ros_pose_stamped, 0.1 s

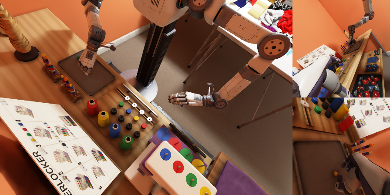R 476 -82 794, 10 -22 -97, 83 55 -3, 14, tips 17 26 107, 17 68 108, 6 44 74, -10 40 66, -22 39 59. L 260 428 849, 34 -43 -84, -51 66 -54, 96, tips 15 12 123, 21 -106 124, 4 -106 125, -13 -107 122, -28 -104 102. Base. Camera 790 448 1550, -50 -19 -85, -65 73 22
right_pose: {position: {x: 0.4756, y: -0.0815, z: 0.7941}, orientation: {x: 0.467, y: 0.876, z: -0.072, w: 0.097}}
right_gripper: {position: 0.0144}
right_thumb: {thumb_x: 0.0171, thumb_y: 0.0263, thumb_z: 0.1065}
right_index: {index_x: 0.0171, index_y: 0.0677, index_z: 0.1076}
right_middle: {middle_x: 0.0064, middle_y: 0.0436, middle_z: 0.0740}
right_ring: {ring_x: -0.0101, ring_y: 0.0401, ring_z: 0.0660}
right_little: {little_x: -0.0216, little_y: 0.0394, little_z: 0.0591}
left_pose: {position: {x: 0.2600, y: 0.4282, z: 0.8490}, orientation: {x: -0.311, y: 0.907, z: -0.267, w: 0.095}}
left_gripper: {position: 0.0960}
left_thumb: {thumb_x: 0.0150, thumb_y: 0.0120, thumb_z: 0.1231}
left_index: {index_x: 0.0211, index_y: -0.1057, index_z: 0.1242}
left_middle: {middle_x: 0.0040, middle_y: -0.1062, middle_z: 0.1253}
left_ring: {ring_x: -0.0125, ring_y: -0.1069, ring_z: 0.1215}
left_little: {little_x: -0.0281, little_y: -0.1044, little_z: 0.1022}
base: {forward: 0.0000, left: 0.0000, turn_left: 0.000}

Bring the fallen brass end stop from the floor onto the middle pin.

right_pose: {position: {x: 0.4758, y: -0.0847, z: 0.7933}, orientation: {x: 0.488, y: 0.850, z: -0.116, w: 0.159}}
right_gripper: {position: 0.0140}
right_thumb: {thumb_x: 0.0171, thumb_y: 0.0264, thumb_z: 0.1065}
right_index: {index_x: 0.0172, index_y: 0.0679, index_z: 0.1080}
right_middle: {middle_x: 0.0064, middle_y: 0.0436, middle_z: 0.0741}
right_ring: {ring_x: -0.0102, ring_y: 0.0401, ring_z: 0.0658}
right_little: {little_x: -0.0213, little_y: 0.0394, little_z: 0.0591}
left_pose: {position: {x: 0.2601, y: 0.4285, z: 0.8489}, orientation: {x: -0.311, y: 0.907, z: -0.267, w: 0.095}}
base: {forward: 0.0000, left: 0.0001, turn_left: 0.000}
